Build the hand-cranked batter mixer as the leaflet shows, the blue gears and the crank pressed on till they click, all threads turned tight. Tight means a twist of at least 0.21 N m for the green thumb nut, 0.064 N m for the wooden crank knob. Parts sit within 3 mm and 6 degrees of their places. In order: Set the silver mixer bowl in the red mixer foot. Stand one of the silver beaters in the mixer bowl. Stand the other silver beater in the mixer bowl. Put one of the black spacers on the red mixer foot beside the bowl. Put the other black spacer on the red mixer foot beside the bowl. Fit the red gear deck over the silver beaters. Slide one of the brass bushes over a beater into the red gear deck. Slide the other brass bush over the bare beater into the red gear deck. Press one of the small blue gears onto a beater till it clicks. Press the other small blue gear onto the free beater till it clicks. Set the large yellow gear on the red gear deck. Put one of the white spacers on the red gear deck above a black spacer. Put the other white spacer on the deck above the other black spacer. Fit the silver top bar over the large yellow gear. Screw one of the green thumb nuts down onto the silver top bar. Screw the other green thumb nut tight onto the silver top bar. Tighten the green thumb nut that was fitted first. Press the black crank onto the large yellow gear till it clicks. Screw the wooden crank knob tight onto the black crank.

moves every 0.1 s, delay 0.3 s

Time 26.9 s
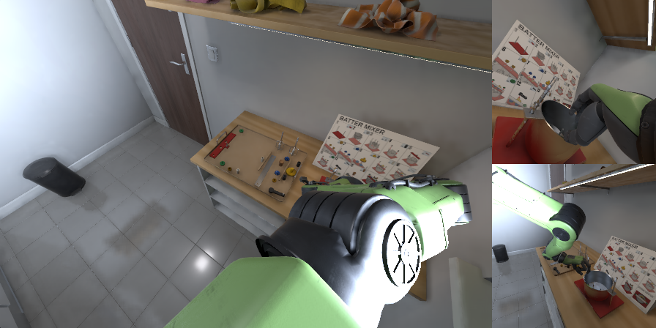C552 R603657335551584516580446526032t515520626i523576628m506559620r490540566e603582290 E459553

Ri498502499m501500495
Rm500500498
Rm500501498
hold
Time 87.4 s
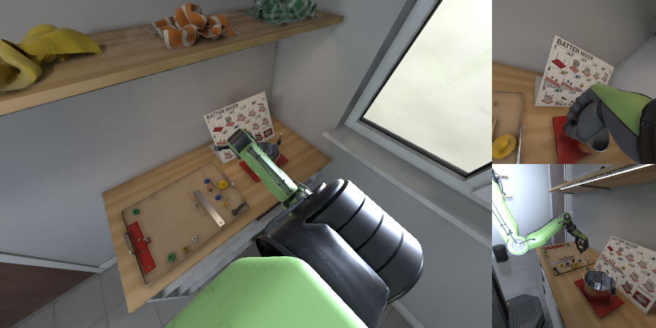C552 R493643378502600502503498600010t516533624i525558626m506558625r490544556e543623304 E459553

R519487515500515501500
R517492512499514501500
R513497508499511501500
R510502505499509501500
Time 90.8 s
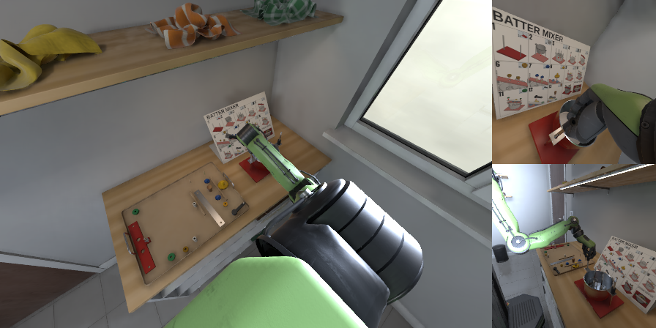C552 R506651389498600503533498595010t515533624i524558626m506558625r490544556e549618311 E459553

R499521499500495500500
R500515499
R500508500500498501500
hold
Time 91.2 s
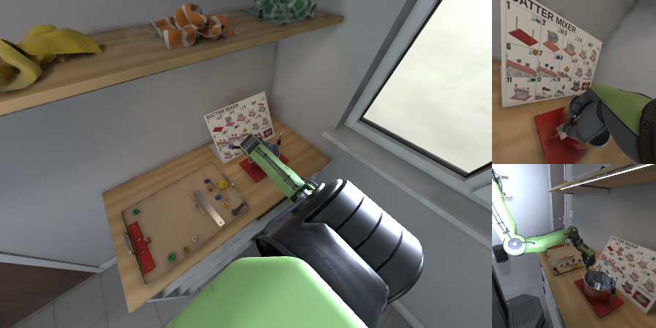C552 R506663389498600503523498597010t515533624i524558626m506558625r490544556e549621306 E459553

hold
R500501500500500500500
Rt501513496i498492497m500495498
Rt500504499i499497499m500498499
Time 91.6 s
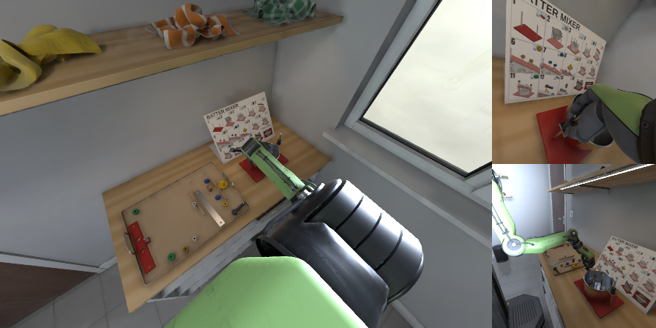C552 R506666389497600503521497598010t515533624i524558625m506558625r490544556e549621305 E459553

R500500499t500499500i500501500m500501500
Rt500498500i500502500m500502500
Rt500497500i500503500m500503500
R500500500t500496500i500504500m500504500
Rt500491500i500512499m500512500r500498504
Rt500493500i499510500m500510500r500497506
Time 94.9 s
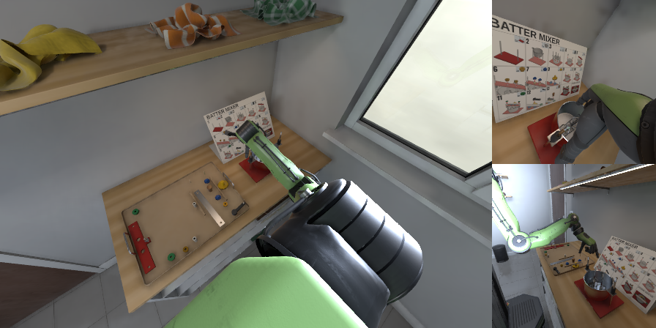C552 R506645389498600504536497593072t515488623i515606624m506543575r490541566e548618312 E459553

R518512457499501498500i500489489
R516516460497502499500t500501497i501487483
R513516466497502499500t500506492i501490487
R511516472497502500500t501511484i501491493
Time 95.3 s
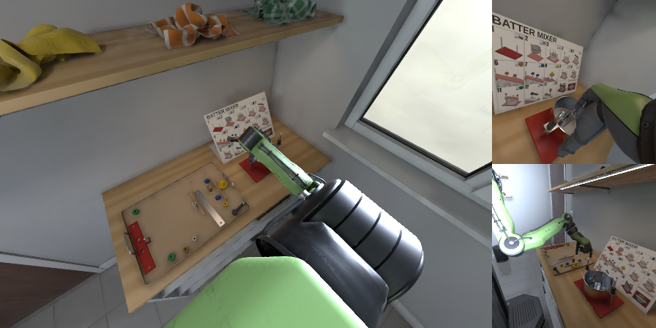C552 R511645379500600506536495593049t515503626i515590625m506543574r490541566e557618306 E459553

R509515478497501500500t500510484i500497498
R506513485497502500500t500510489i500497500
R503510491t499500501i500496499
R501505496499501501500t500508501i502489496m500500498r500500498
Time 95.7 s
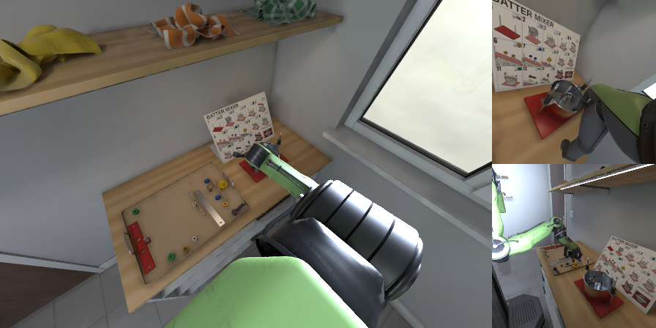C552 R517651365501600502538497592034t516511618i516575608m506543574r490541566e567618297 E459553

Rt501503499i500501500m499500500r500499500
Rt501508495i501496499m500500499r500500499
Rt501513493i501491497m500500497r500500497
Rt500499499i499503501m500500501r500500501 B500500501
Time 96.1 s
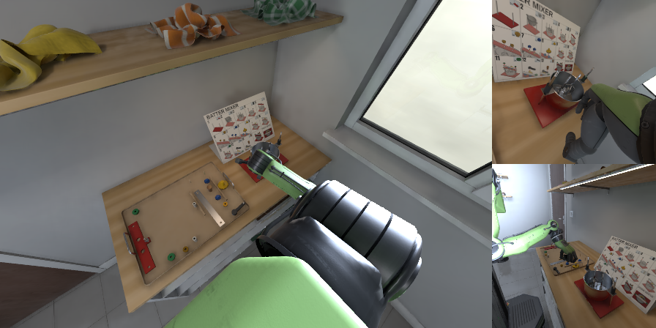C552 R519655360500600500540500592023t516518610i517569606m506544574r490541566e569619294 E459553

B500500507
Rm500500502 B500500516
R499500500m500500501 B500500527
Ri500501500 B500500536
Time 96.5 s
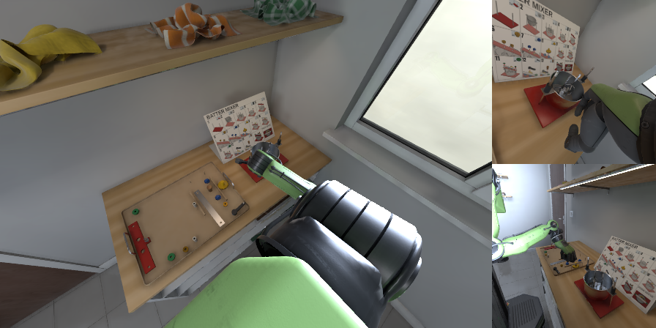C552 R519655360500600500540500591009t517529604i518563605m506543572r490540564e569619294 E459553

B500500544
R499500500 B500500552
B500500560
B500500567
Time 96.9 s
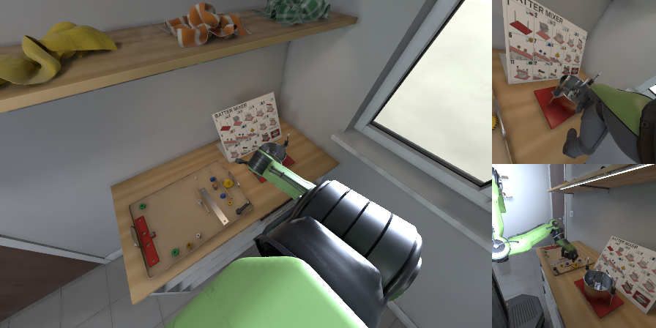C552 R519655360500600500540500592021t517522606i517572608m506543574r490540566e569619294 E459553

R499499500 B500500573
B500500577
R499500500500499500500 B500500581
B500500584
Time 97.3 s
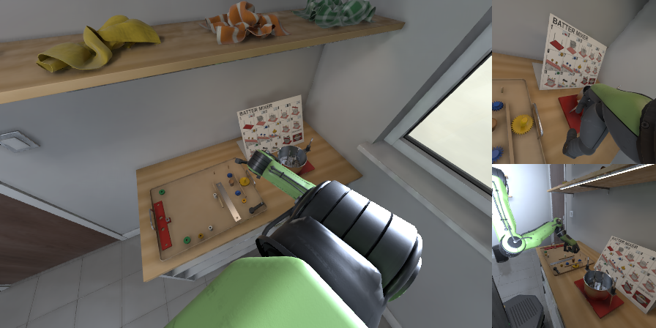C552 R518655360500600500540500592021t517522606i517572608m506543575r490540566e568619294 E459553

B500500587
B500500588
B500500588
B500500586
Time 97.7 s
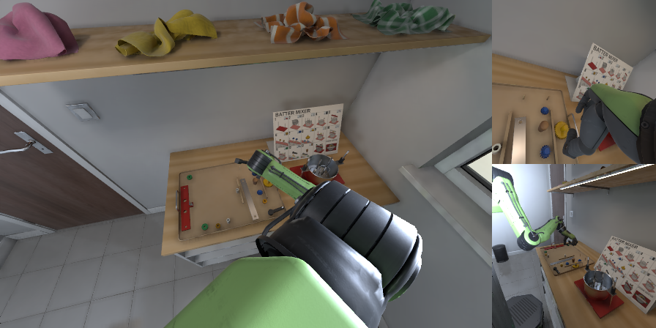C552 R518655360500600500540500592021t517522606i517572608m506543575r490540566e568619294 E459553

B500500584
B500500581
B500500577
B500500572
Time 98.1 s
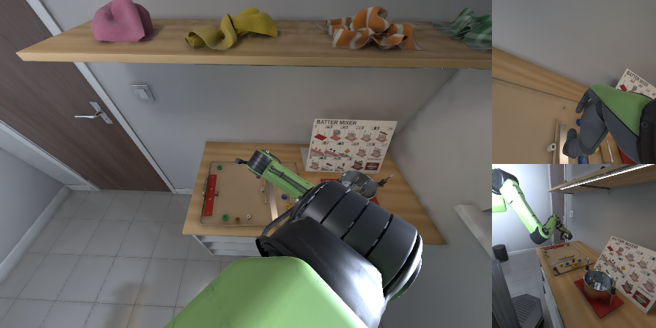C552 R518655360500600500540500592021t517522606i517572608m506543575r490540566e568619294 E459553

B500500566
B500500558
B500500550
B500500542
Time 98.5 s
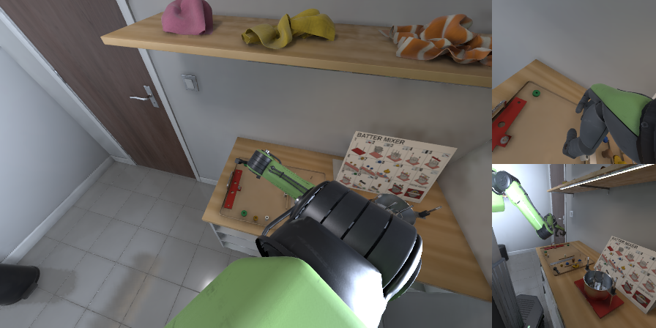C552 R518655360500600500540500592021t517522606i517572608m506543575r490540566e569619294 E459553

B500500534
R501500500 B500500525
B500500515
R501500499500501500500
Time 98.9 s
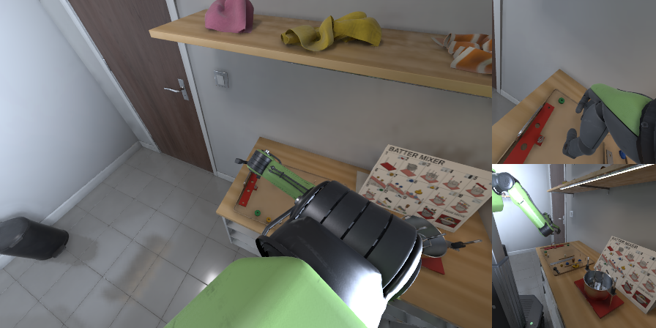C552 R518655360500600500540500592021t517522606i517572608m506543575r490540566e569619294 E459553

hold
hold
hold
hold
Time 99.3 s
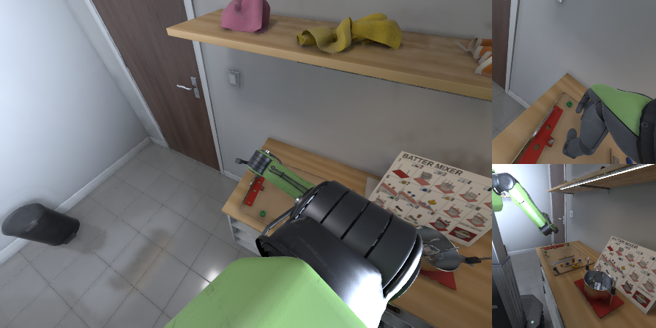C552 R519655360500600500540500592021t517522606i517572608m506543575r490540566e569619294 E459553

R504505500500501500500
R508510499500502500500
R509511499
R507508499500501500500
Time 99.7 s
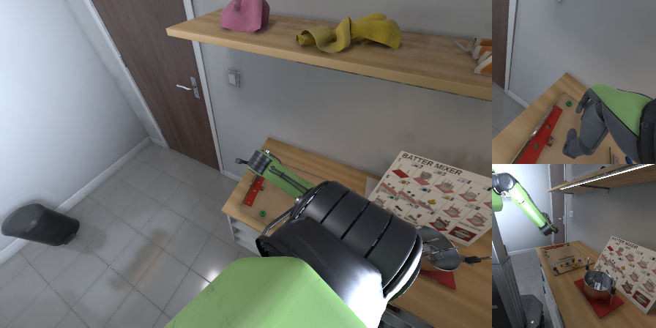C552 R519655360500600500540500591021t517522606i517572608m506543575r490540566e569619294 E459553

R504505499
hold
hold
hold
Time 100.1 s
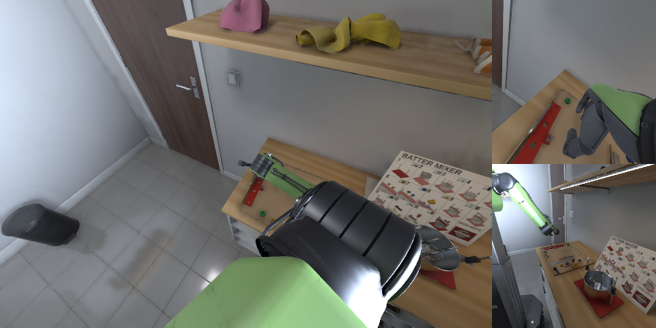C552 R522659360500600500542500591021t517522606i517572608m506543575r490540566e571618293 E459553

hold
hold
R499499501
R498499501
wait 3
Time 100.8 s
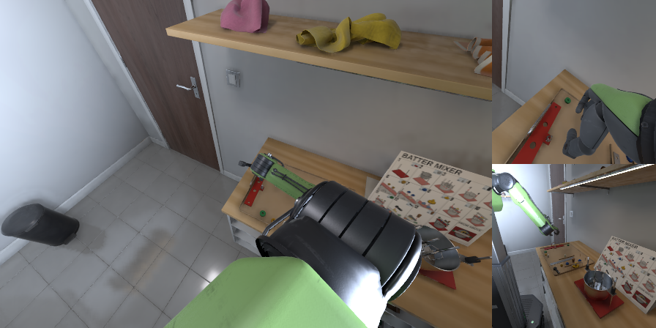C552 R522659360500600500542500591021t517522606i517572608m506543575r490540566e571618293 E459553

R500502499
R500507499e501507500
R500515500e501515500
R500522500e500522500
R499527500e500524499
R499530500e499525498
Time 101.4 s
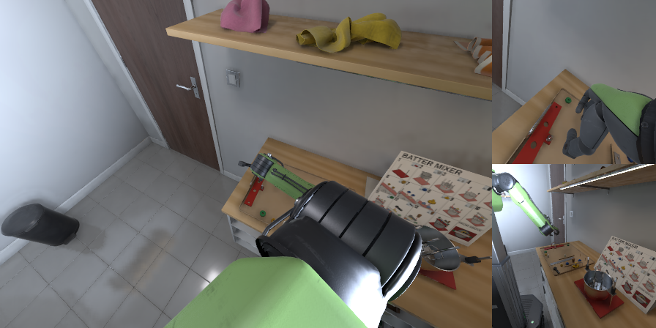C552 R522660360500600499542501591021t517522606i517572608m506543575r490540566e571618292 E459553

R499528500e499524499
R500525499e500524499
R499523499e500523500
R499522500e500523500
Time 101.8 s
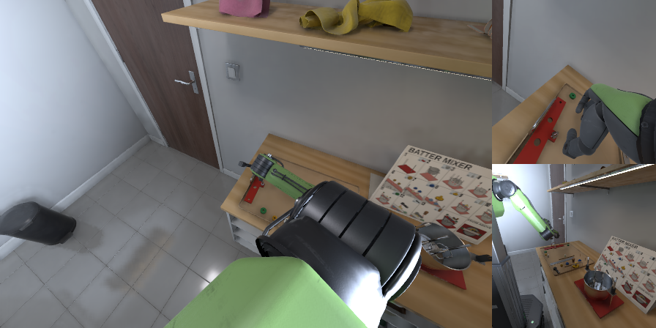C552 R522661360500600499542501591021t517522606i517572608m506543575r490540566e571618292 E459553

R499523500e500523500
R500521500e500523501
R500515500e501520501
R499507500
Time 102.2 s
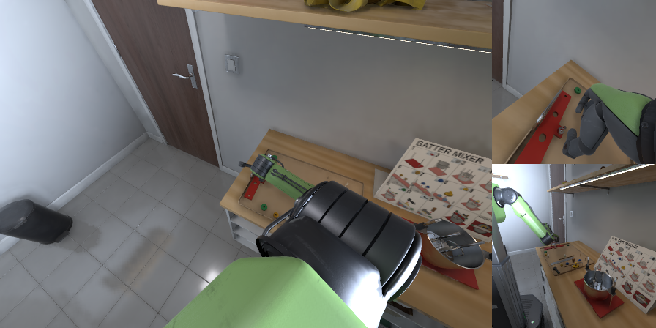C552 R522661360500600499542501591021t517522606i517572608m506543575r490540566e571618292 E459553

hold
hold
hold
hold
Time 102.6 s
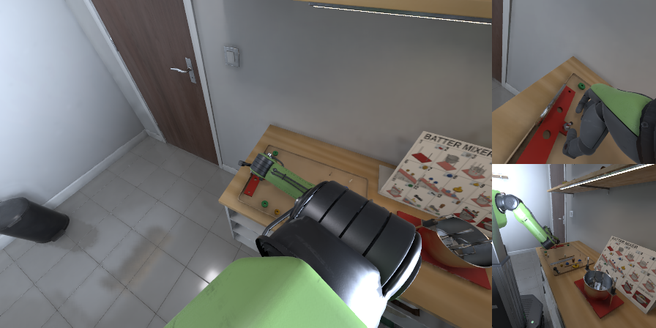C553 R522659360500600500542500591021t517522606i517572608m506543575r490540566e571618293 E459553

R502501499500501500500
R503500499
R502500499501501500500
R501500500
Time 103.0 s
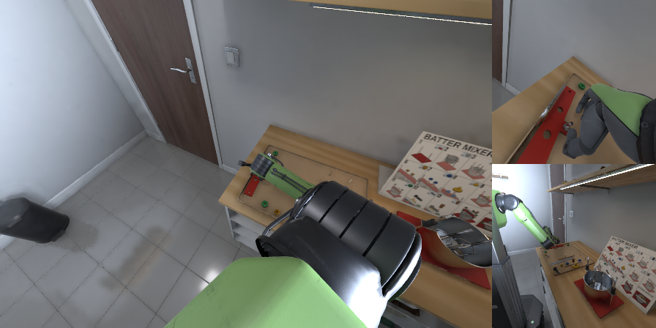C552 R522659360500600499542500591021t517522606i517572608m506543575r490540566e571618293 E459553

hold
hold
hold
R500505500e500506500
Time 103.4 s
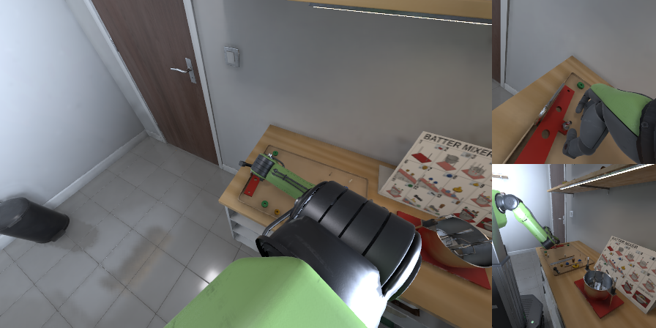C552 R522660360500600500544500590021t517522606i517572608m506543575r490540566e572618292 E459553

R500513500e500514500
R500521500e499521500
R499524500e499523500
R499522500e499523500
R499515500e499517500
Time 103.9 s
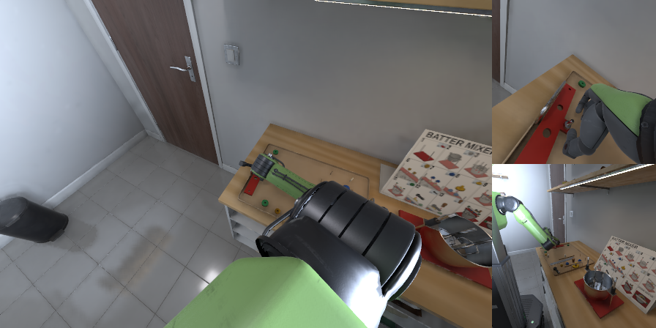C552 R523659360500600500544500590021t517522606i517572608m506543575r490540566e572616293 E459553

hold
hold
hold
hold
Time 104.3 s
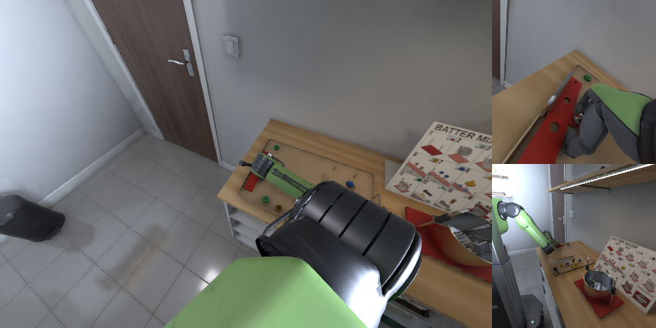C552 R522659360500600500544500590021t517522606i517572607m506543575r490540566e572617293 E459553

Rt500501500i500498500
Rt501505500i501495500
hold
Ri500495500
Rt500502500i500495500
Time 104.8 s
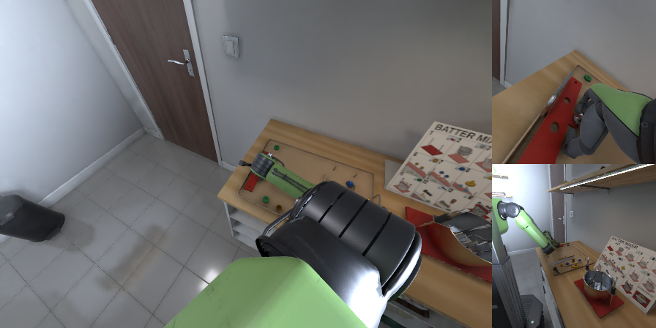C552 R522659360500600500544500590020t517522606i517572607m506543575r490540566e572618293 E459553

Ri500495500
Rt500502500i501495500
Rt500503500i500499500
Rt500500499i500499499
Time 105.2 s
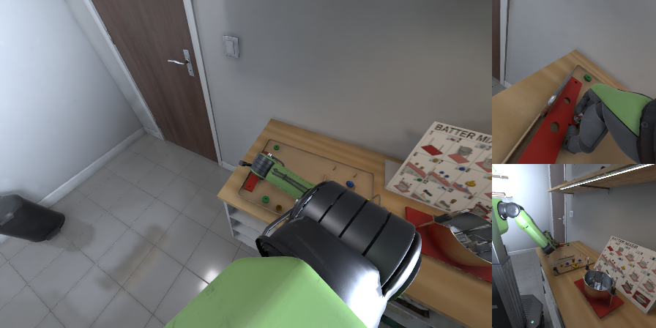C552 R522659360500600500544500590012t517527606i517565608m506543574r490540566e572618293 E459553

Rt500505498i501494497m500500498r500500498
Rt501510495i502489494m500500497r500500497
Rt501513495i502487494m500500497
Rm500500497r500500497
Rt502513494i503486493m500500497r500500497
Rm500500497
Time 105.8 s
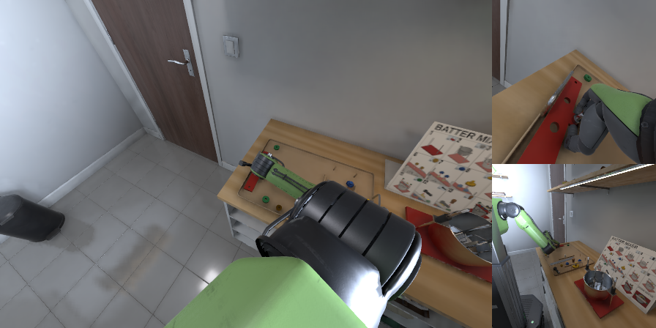C552 R522659360500600500544500590010t517529606i518564607m506543572r490540564e572618293 E459553

Rt501513494m500500497r500500497
hold
Rm500500497r500501497
hold
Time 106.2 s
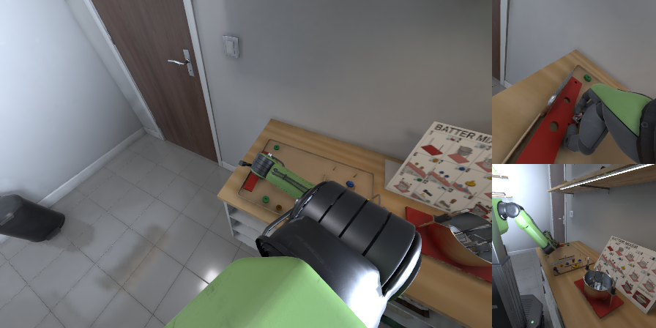C552 R522659360500600500544500590009t518529606i519564608m506543569r490540561e572618293 E459553

R500501500m500500497r500501498
R501502499
hold
Rm500501499r500501499
hold
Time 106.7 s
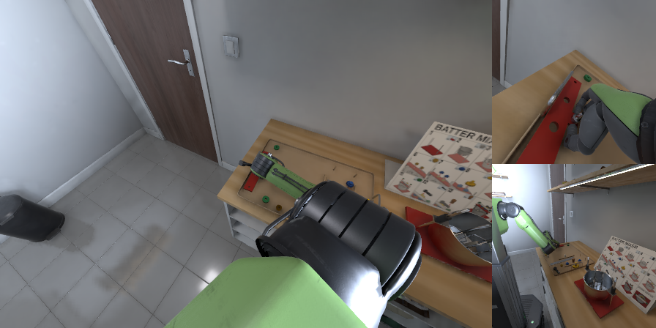C552 R522659360500600500544500590009t518529606i519564608m506543565r490541557e572618293 E459553

hold
R505501495499503500500t501516492i502483491m500501500r500501500
R509500490499506500500t502524487i504476485
R513500486499508500500t502525486i504476484
R514500484500508500500t503526485i504474483
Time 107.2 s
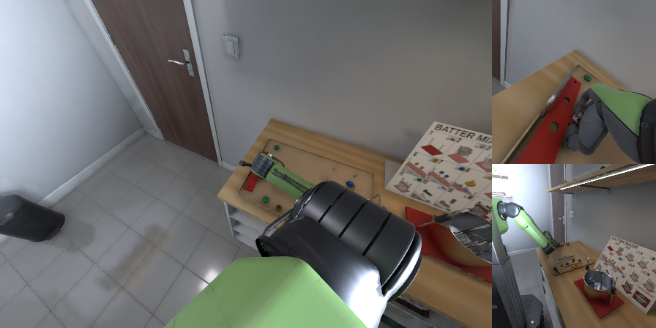C552 R523659360500600500544500590010t518529606i519564608m506544563r490542556e572618293 E459553

R514500483500509500500
R514500484499509499500
R513500485499509498500
R512500486498508498500
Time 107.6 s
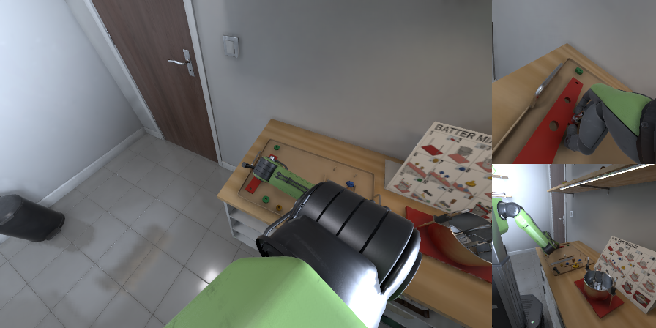C552 R527659354500600500553500585010t519529607i518564608m506545563r490543556e575616291 E459553

R510500488498507498500
R508500491499505498500t500521489i504480488
Rt500508497i501492497
Rt500499500i500501500
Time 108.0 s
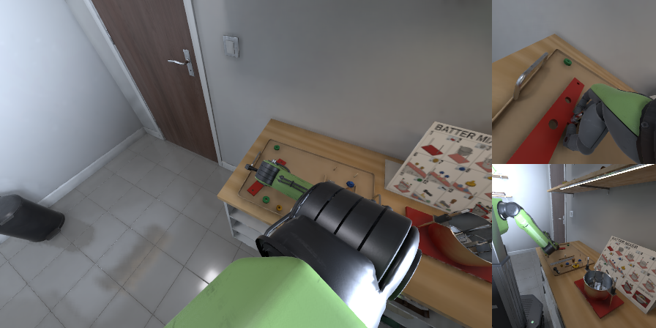C552 R532659348502600498563500578010t520529607i518563609m506545563r490543556e578615289 E459553

Rt500498500i500502500
Rt500496501i500504500
R500501500t500495501i500504500
Rt498491499i499511499m500499505r500498504
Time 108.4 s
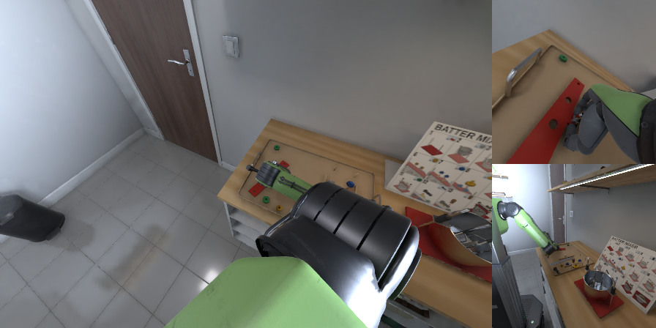C552 R534659346503600497565500576011t520528607i518564609m506545563r490543556e579615288 E459553

R500500500t497493499i499511499m500498507r500497506
R500500500t497494499i499509499m500498508r500497507
Rt498500499i499503499m500500506r500499506
Ri500498500
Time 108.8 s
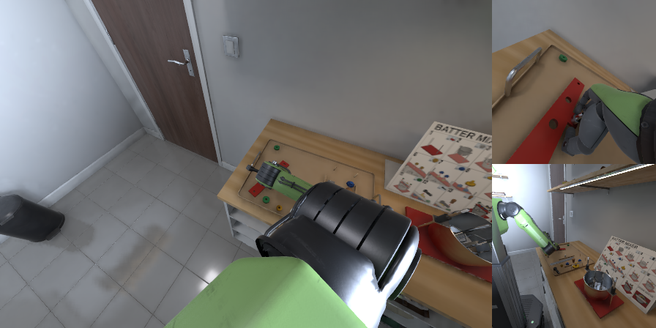C552 R534659346503600497565500576021t519521607i517571608m506544566r490542558e579614288 E459553

Rt500502500m500501502
Ri500497500
Ri500498500m500500501r500500501
hold
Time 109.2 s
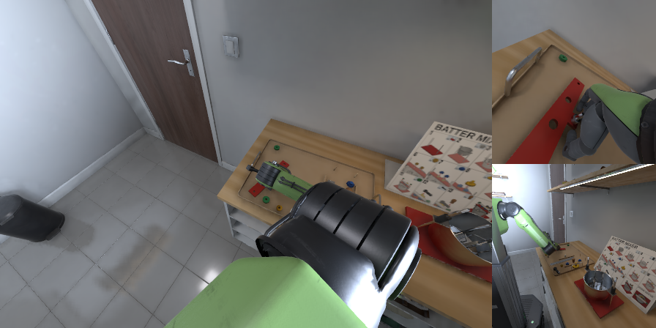C552 R534659346503600498565500576025t516519606i516576607m506544573r490540565e579614288 E459553

hold
R500497500e499498500
R500492500e499492500
R500485500e499485500
R500480500e499481500
R500475500e499479501
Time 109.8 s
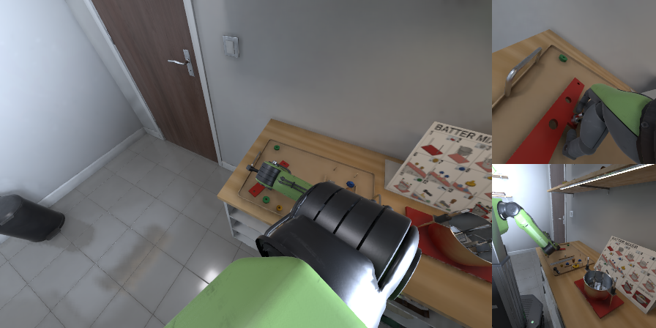C552 R534659346503600497565500576023t516520607i517573607m506544574r490540566e579614288 E459553

R500473500e499477502
R500474500e499477501
R500475500e499477501
R500476500e499477500
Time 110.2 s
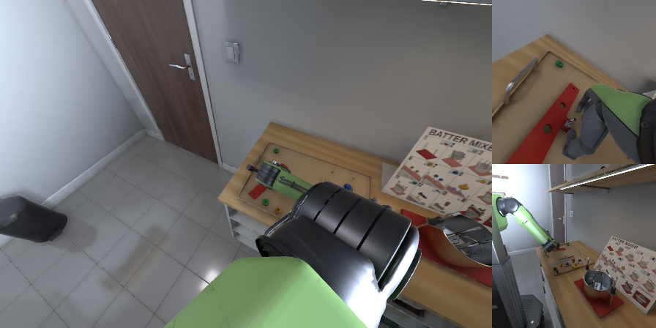C552 R534658346503600498565500576023t516520607i517573607m506544574r490540566e579614289 E459553

R500475500e500477500
R501476500e500477500
R501477500e500477500
R501477500e500477500
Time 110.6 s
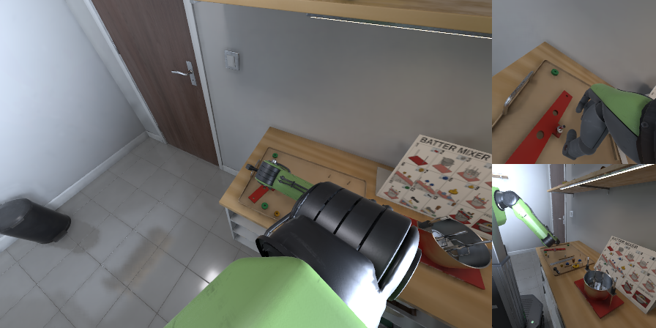C552 R534657346503600498565499576023t516520607i517573607m506544574r490540566e579614289 E459553

R500476500e499477500
R500475500e499477500
R500476500e500477500
R500476500e500477500
